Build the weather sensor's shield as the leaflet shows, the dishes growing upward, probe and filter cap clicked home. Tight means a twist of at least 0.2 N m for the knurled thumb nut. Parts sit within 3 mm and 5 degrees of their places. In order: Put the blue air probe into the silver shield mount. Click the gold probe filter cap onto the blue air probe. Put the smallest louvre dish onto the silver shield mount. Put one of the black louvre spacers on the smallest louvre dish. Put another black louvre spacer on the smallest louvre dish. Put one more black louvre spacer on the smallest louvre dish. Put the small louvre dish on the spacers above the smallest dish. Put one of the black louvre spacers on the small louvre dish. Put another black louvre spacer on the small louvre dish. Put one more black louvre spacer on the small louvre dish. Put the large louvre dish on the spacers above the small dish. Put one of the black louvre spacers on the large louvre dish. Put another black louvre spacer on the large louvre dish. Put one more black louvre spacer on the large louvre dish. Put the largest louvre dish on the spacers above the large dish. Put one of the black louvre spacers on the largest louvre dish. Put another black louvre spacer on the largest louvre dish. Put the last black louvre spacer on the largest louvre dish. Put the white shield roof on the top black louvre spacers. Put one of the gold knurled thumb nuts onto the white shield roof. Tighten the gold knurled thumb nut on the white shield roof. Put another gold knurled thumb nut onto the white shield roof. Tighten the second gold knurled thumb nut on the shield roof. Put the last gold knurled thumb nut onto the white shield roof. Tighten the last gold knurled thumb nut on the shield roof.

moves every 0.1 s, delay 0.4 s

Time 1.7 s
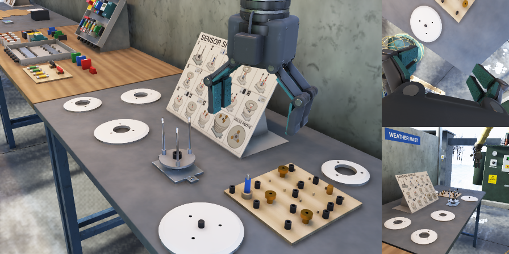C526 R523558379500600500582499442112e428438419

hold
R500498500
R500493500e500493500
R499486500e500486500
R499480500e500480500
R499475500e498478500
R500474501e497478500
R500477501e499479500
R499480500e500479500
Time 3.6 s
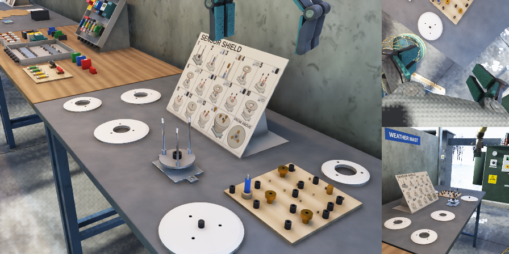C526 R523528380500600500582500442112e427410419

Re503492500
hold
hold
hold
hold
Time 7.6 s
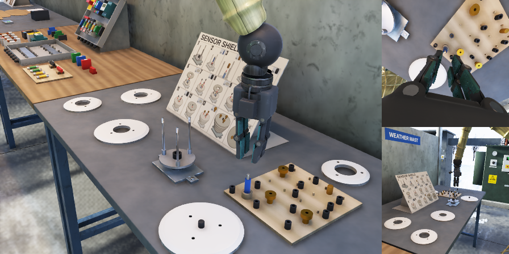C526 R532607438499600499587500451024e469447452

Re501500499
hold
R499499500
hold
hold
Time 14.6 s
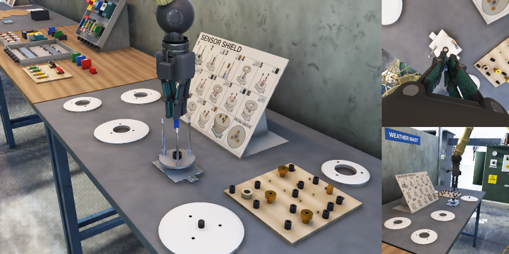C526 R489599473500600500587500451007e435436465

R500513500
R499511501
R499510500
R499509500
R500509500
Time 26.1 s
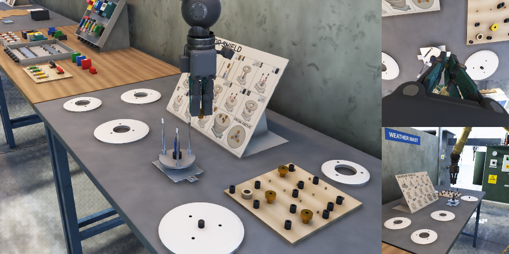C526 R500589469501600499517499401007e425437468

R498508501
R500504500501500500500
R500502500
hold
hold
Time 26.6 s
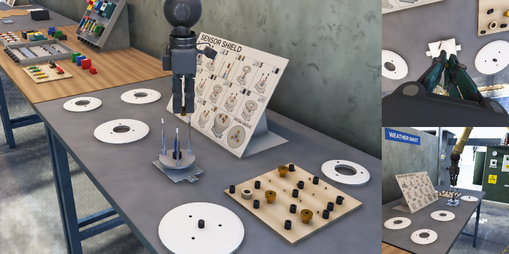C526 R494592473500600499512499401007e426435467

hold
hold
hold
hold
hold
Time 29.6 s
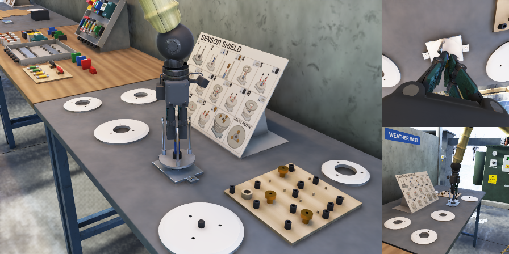C526 R489610473500600500512500401007e437444470

hold
R499499500
R499494500
R500487500
R500475500
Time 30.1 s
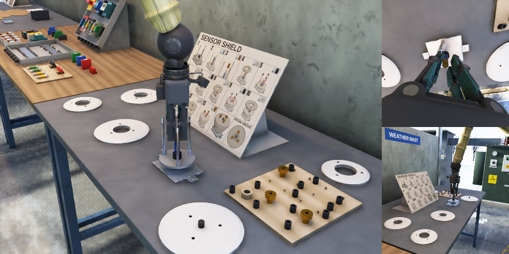C526 R489610473500600500512500401020e437444470

R500465499499499500500
R507461499498496500500
R516465498496491500524
R527477497494485501500e497500500
R536489495491480502500
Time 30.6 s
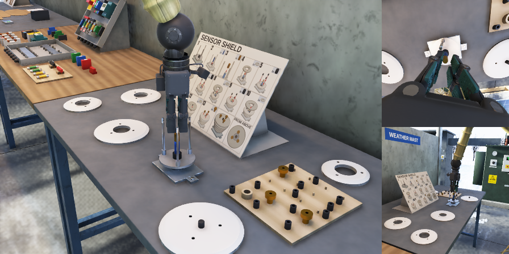C526 R490600473500600500513500401020e430438468

R543500494490477503500
R545506494489475503500
R545510493489475502500
R545512493489474501500e522531512
R545513493490474501500e522532511
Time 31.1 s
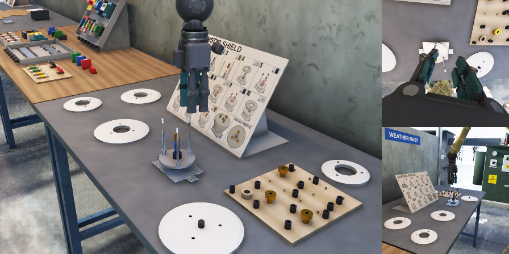C526 R505589471499599487542488410044e429439469

R545514494490474502500
R545514493489474502500
R545514494489474501500
R545514494490475501500
R545513494490474502500
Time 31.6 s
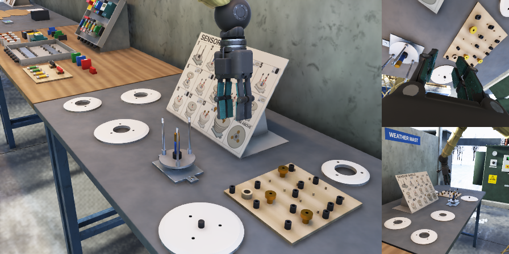C526 R530595468506595468579476443044e443455474

R545513494490474502500e519530502
R545514494490474501500
R545514494490474501500
R545513494490474501500
R545514494490474502500
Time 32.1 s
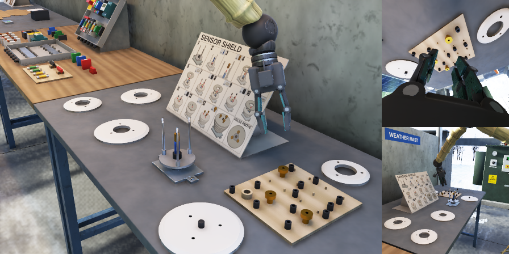C526 R555602464520587456596474491044e455471475

R544515495490474502500
R542518496491476501500
R536521496492478501500
R525521497495484501500
R514518499498491500500
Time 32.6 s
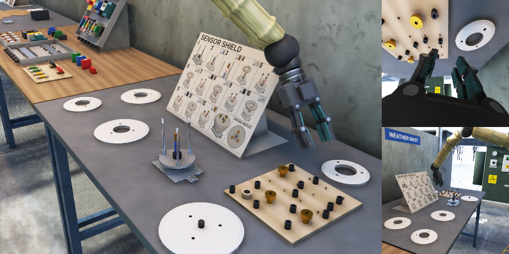C526 R580610461538579453589481541044e467486472

R506513500499496499500
R501507501
R499502501
hold
hold
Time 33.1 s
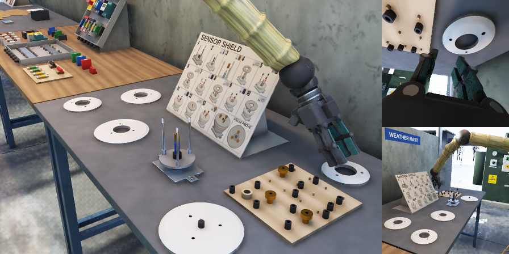C526 R592620460548576456577488563044e474497470

R499504500
R499508501
R499514501
R500518501501500501500
R500517500
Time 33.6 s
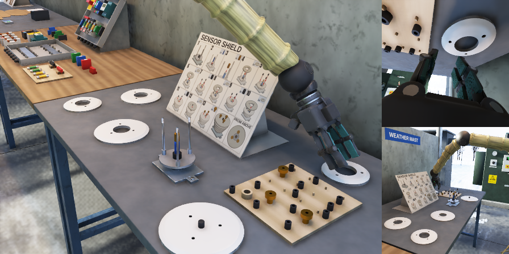C526 R592621460549576456576487563044e474499470

R500513500
R499509500
R499504500
R499501500500499499476
Re496502503
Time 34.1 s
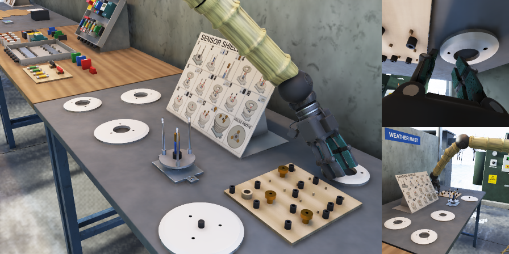C526 R592629460548576457577488563044e476505469

R500501500500500500500
hold
hold
hold
R500497500
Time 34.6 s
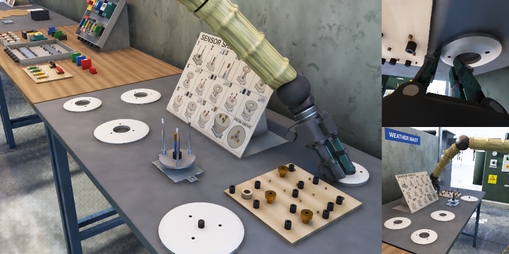C526 R592630460549576457576488564030e475506470

R500490500
R499478500500501500500
R496466500500504500500
R491458501500510500500
R487456502500516500500e490475503
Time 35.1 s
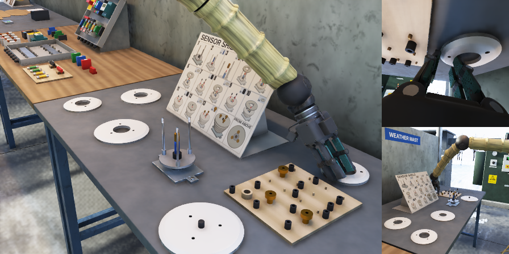C526 R592629460549576457576488564030e475505470

R483460502500522500500
R480466501499526500500
R479473502499528501500
R478479502500529501500
R478484502500529500500
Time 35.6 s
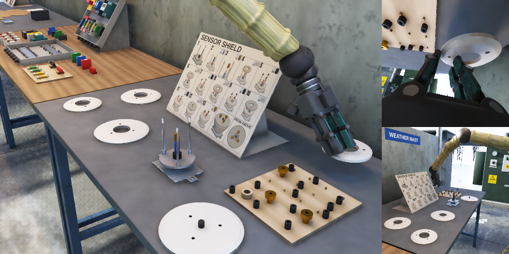C526 R587608461538576448588487545030e471491471

R478486502499529500500
R477488502499529501500
R477490502500529501500
R477492502500529501500e510505493
R478493502500529501500
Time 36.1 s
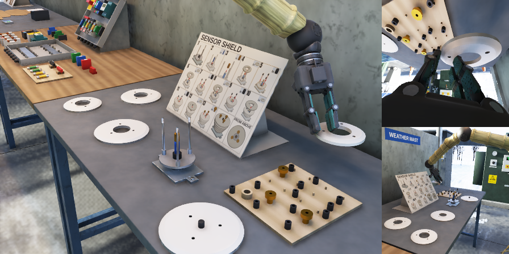C526 R575597462507576436599487495030e473490469

R478494503500529500500
R477494503500529500500
R477494503500529501500
R477494503500529501500
R478494504500529501500
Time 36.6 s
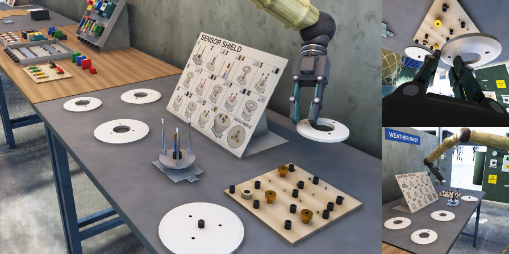C526 R564593463474576441583487446030e478491465

R478494504500529500500e503486493
R478494504500529500500e501484494
R477494504500528500500e500481494
R478494503500528501500e500480493
R479494503500529500500e498477493
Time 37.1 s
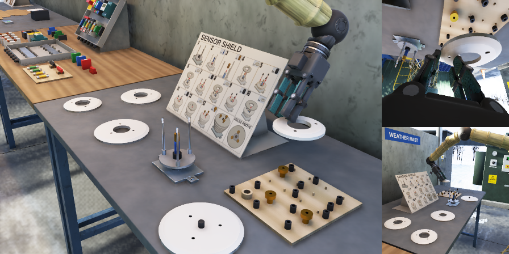C526 R552590465447576463544487411030e482485461

R479494504500529500500e496475493
R478494504500528500500e494474494
R478493504500528500500e493474495
R479494504500528500500e491474495
R480494503500528500500e490474495
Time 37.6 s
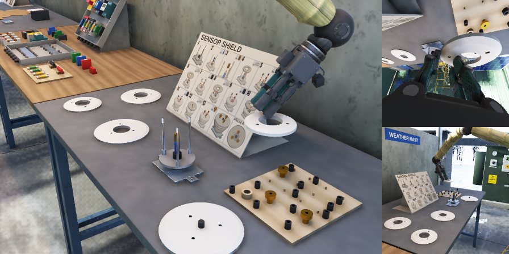C526 R540588466436577495493487401030e480473457

R480495503500528500500e488474496
R480497503500527500500e487476497
R480500503500525500500e488479497
R484503503500521500500e491485498
R489506502500515500500e495492499
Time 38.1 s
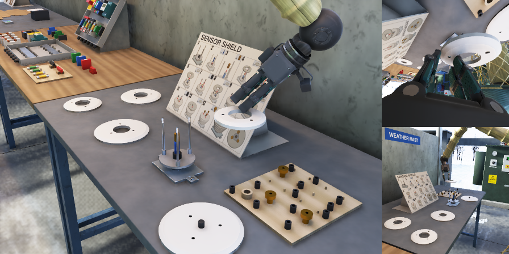C526 R529585468442577528444487418030e475458455

R494507501500509500500e498498500
R497504501500504500500
hold
R499500500
hold
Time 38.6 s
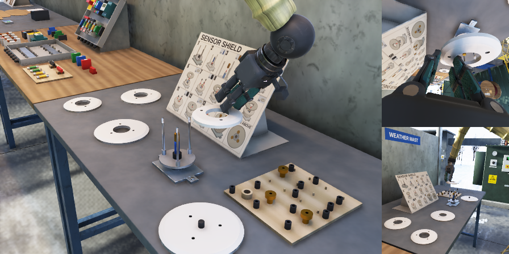C526 R522587469455576546419488442030e471451454

hold
hold
R494500503
R487501506500501500500
R478502510
R470503514499501500500e482495511
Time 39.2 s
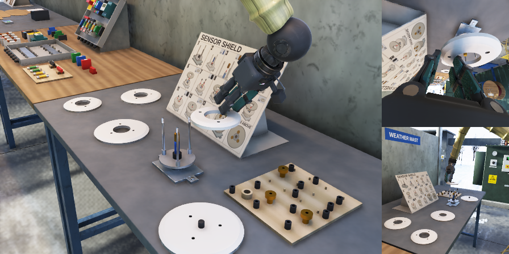C526 R522588469456576547419488443030e471451454

R465505517499501500500e477495514
R463506517500501500500e478496513
R469506514500501500500e483497510
R477506510500501501500e488499508
R486508506
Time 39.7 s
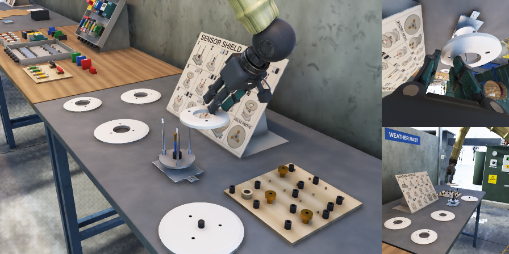C526 R511589474456577547418488444030e463449458

R492510504
R497510502
R499509500
R499509499
R500508500
